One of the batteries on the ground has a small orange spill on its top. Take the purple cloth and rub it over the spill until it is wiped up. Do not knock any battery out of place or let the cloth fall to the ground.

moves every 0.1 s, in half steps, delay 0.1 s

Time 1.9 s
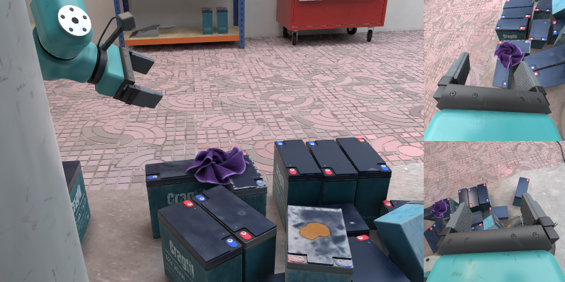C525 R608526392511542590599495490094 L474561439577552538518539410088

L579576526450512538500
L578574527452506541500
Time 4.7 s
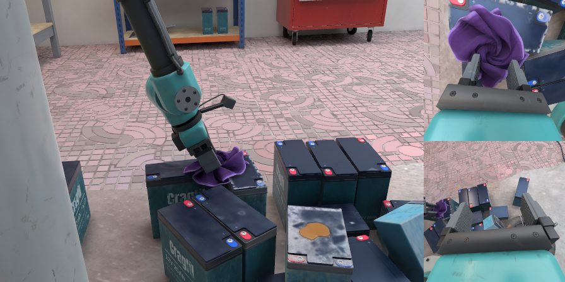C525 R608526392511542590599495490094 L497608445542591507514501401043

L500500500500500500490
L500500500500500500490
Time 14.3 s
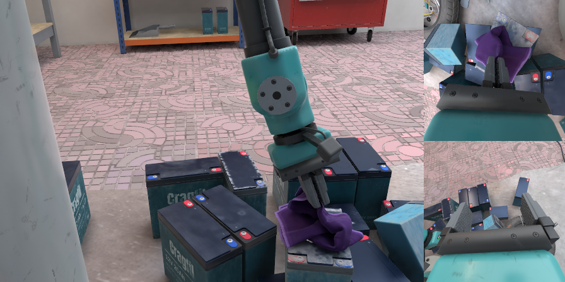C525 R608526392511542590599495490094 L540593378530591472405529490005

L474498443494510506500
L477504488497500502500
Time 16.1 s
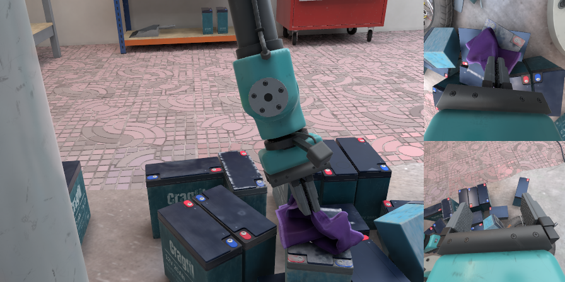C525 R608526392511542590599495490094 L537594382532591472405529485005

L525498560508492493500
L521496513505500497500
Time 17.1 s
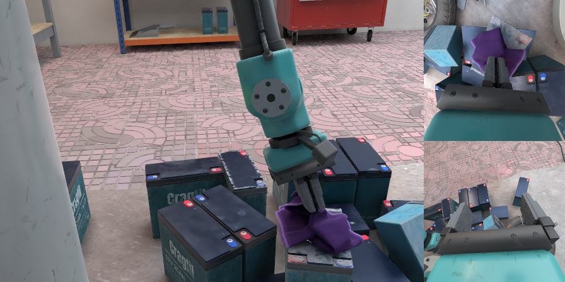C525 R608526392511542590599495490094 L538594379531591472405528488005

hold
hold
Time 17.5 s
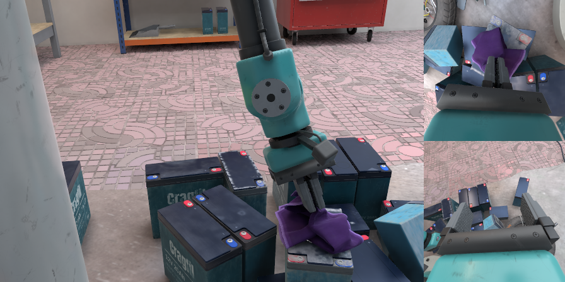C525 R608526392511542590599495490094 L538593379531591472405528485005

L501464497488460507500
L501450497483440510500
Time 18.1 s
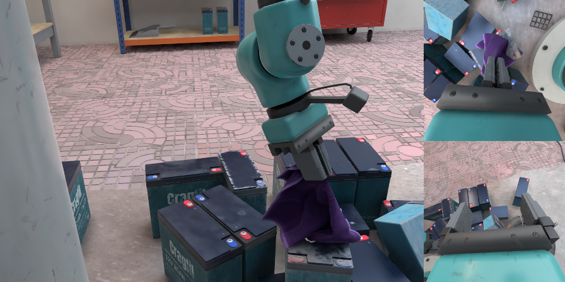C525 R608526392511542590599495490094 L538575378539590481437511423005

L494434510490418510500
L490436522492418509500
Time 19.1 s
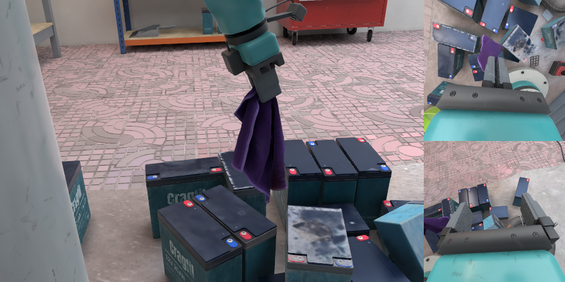C525 R608526392511542590599495490094 L520556413534593511532499405005

L449500601503486498500
L448500599505486497500
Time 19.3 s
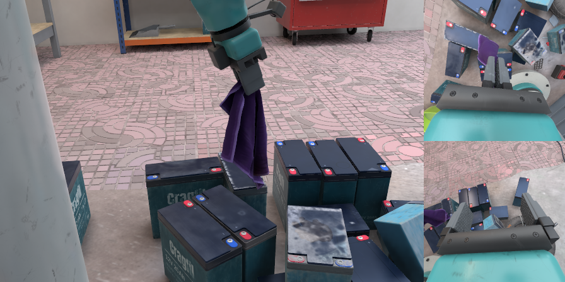C525 R608526392511542590599495490094 L515556424535593513537500407005

L449500603505486497500
L451504600506488499500
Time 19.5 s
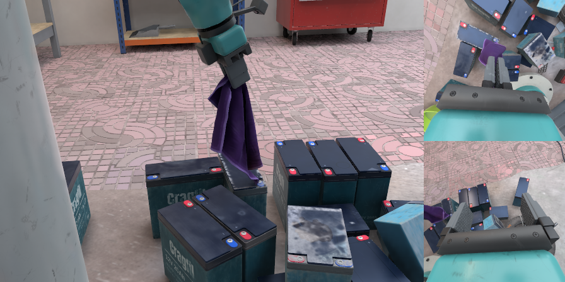C525 R608526392511542590599495490094 L509556435535592517542501409005

L459526581505490497500
L468550560504490495500
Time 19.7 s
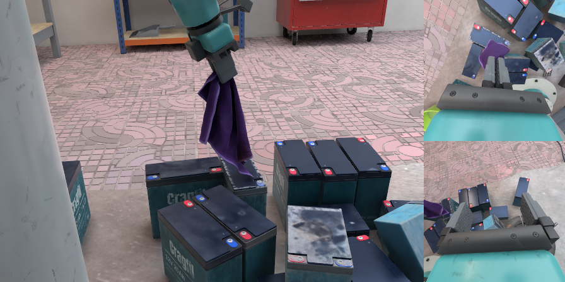C525 R608526392511542590599495490094 L504558445535591520545502411005

L482570529501494495500
L495580507499496494500
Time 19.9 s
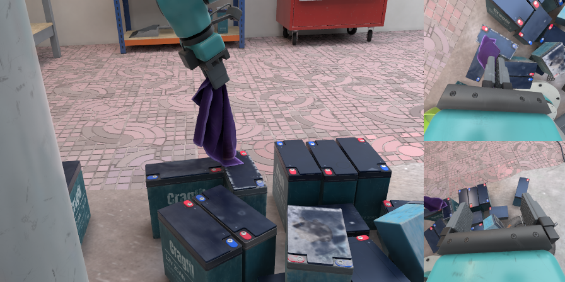C525 R608526392511542590599495490094 L502566449537591521547502412005

L501586497497496495500
L500588496500494496500
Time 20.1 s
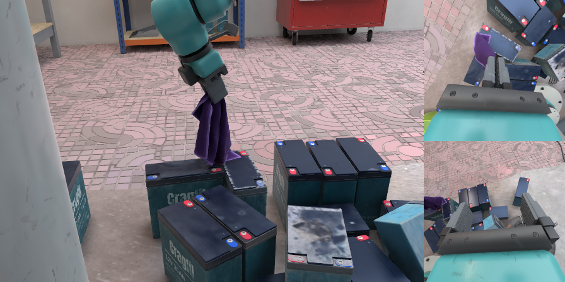C525 R608526392511542590599495490094 L502575449538590520548499412005

L501588495500494496500
L501586495501496495500
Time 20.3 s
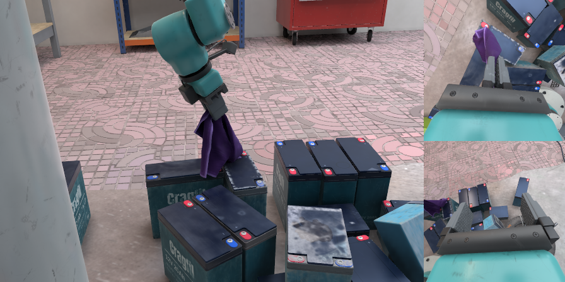C525 R608526392511542590599495490094 L502584449539590521550499413005

L500584496503496494500
L500580496504494495500
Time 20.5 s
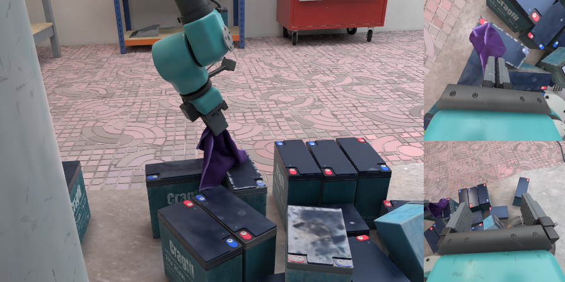C525 R608526392511543590599495490094 L502594448541589522551498414005

L501560497505494497500
L501538497503496498500
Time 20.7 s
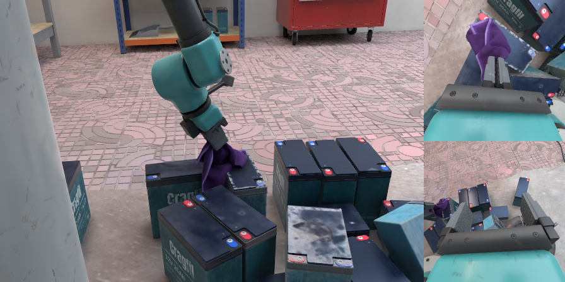C525 R608526392511542590599495490094 L502601448541588525552499415005

L499518498
hold
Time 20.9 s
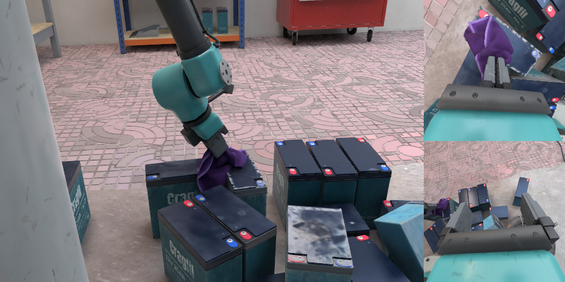C525 R608526392511542590599495490094 L502603448542587525553499415005

hold
hold
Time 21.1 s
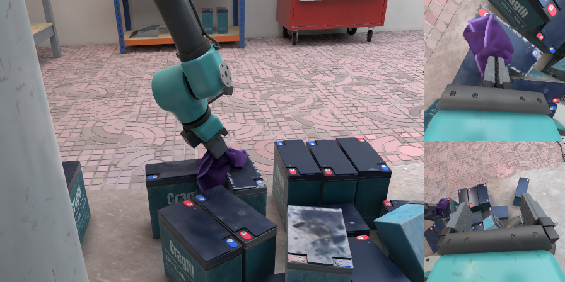C525 R608526392511542590599495490094 L502603448542587525553499415005

hold
L500502500500500500528
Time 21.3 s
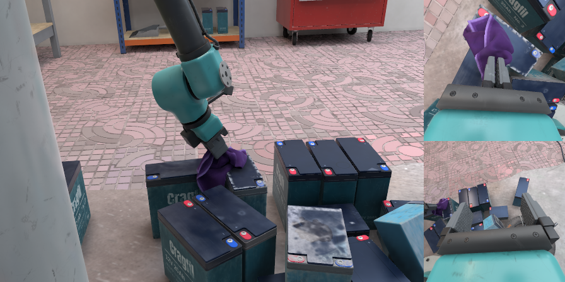C525 R608526392511542590599495490094 L502603448542587525553499415005

hold
L500500500
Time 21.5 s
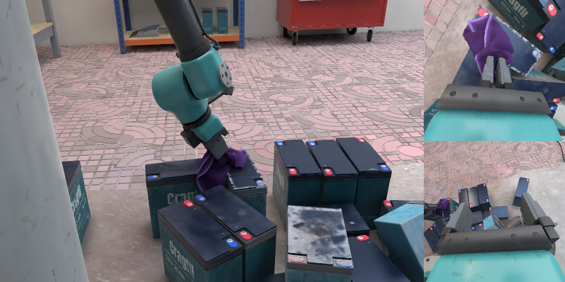C525 R608526392511542590599495490094 L502603448542587525553499415017

hold
hold
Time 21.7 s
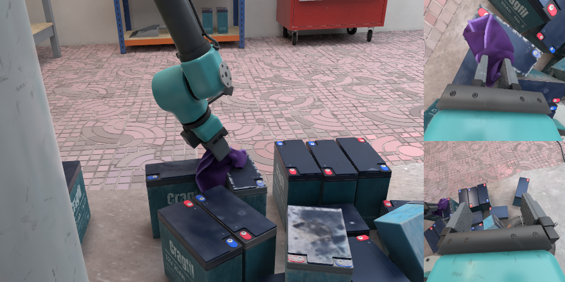C525 R608526392511542590599495490094 L502603448542587525553499415033

hold
L500494500500500500508
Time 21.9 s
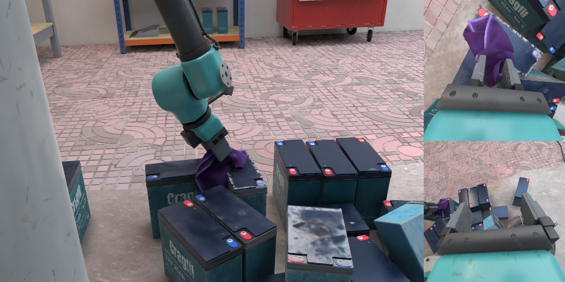C525 R608526392511542590599495490094 L502603448542587525553499415033

L500484500497502499500
L499464498494504501524
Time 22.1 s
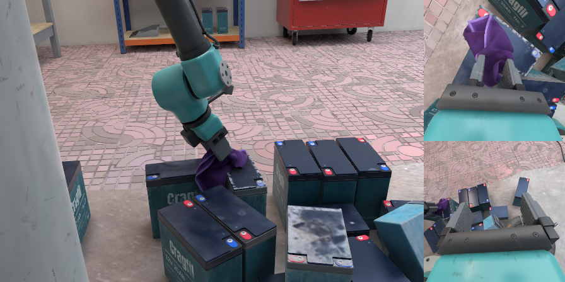C525 R608526392511542590599495490094 L502601448542587525553499415041

L499442494492506502500
L495422491493510504528
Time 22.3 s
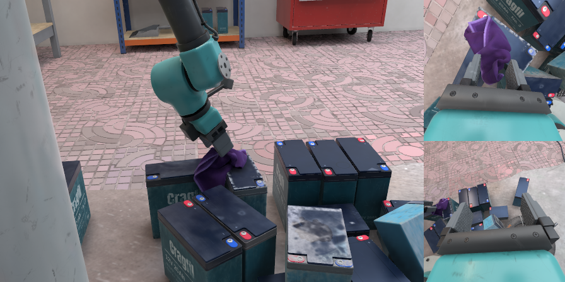C525 R608526392511542590599495490094 L502595447542588521551497414058

L487410482494510506500
L482410476497510506522
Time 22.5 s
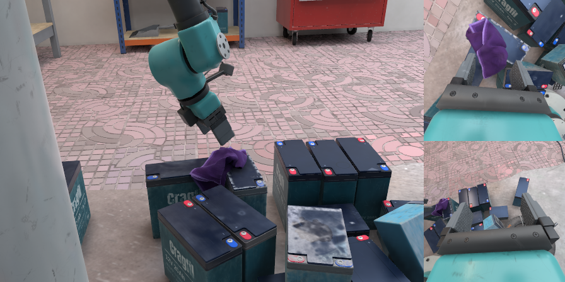C525 R608526392511542590599495490094 L500586446541590518548496412076

L479418475499510505500
L484434479500508504509
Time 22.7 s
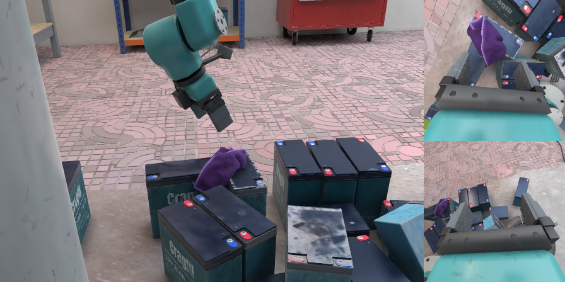C525 R608526392511542590599495490094 L498577443539590516544497410089

L490458487
L493478492499502503500
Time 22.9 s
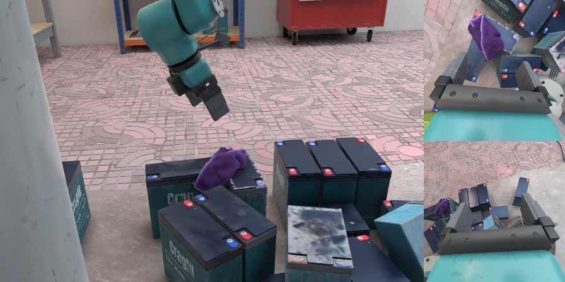C525 R608526392511542590599495490094 L497572441539591516543498410094

L496490498
hold
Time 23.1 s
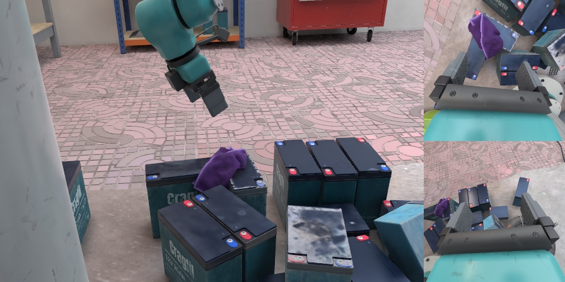C525 R608526392511542590599495490094 L496570441538591516543498410094

hold
hold
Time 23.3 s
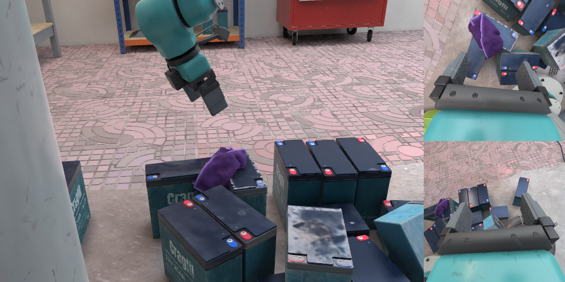C525 R608526392511542590599495490094 L496570441538591516543498410094

hold
hold
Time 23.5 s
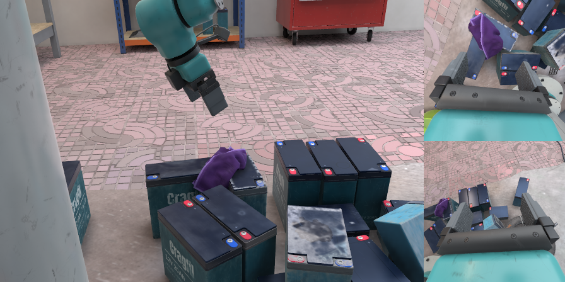C525 R608526392511542590599495490094 L496570441538591516543498410094

hold
hold
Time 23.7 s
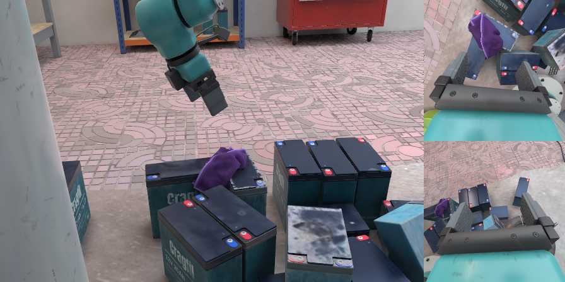C525 R608526392511542590599495490094 L496570441538591516543498410094

hold
hold
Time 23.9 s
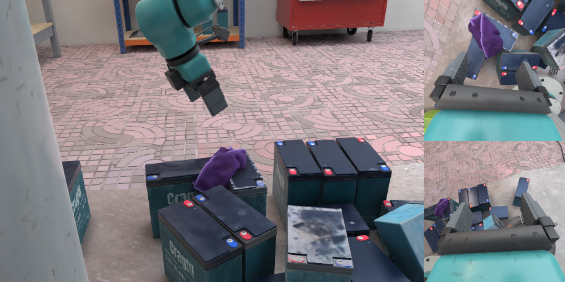C525 R608526392511542590599495490094 L496570441538591516543498410094

hold
hold
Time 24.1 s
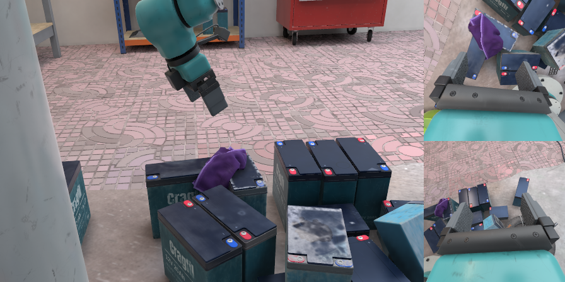C525 R608526392511542590599495490094 L496570441538591516543498410094

hold
hold
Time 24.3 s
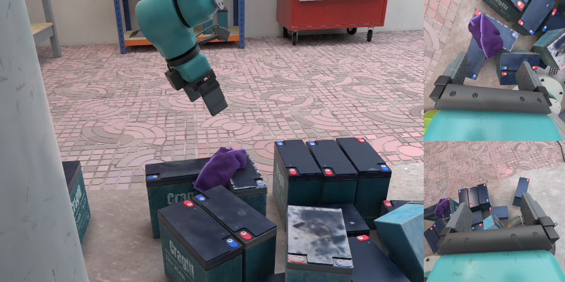C525 R608526392511542590599495490094 L496570441538591516543498410094

hold
hold
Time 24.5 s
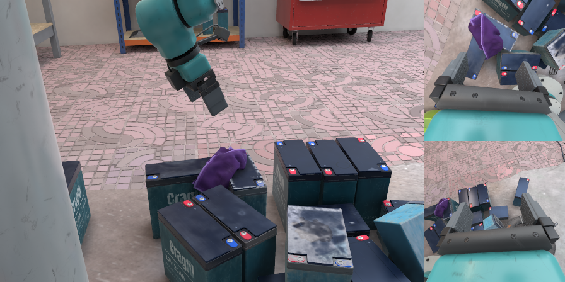C525 R608526392511542590599495490094 L496570441538591516543498410094

done
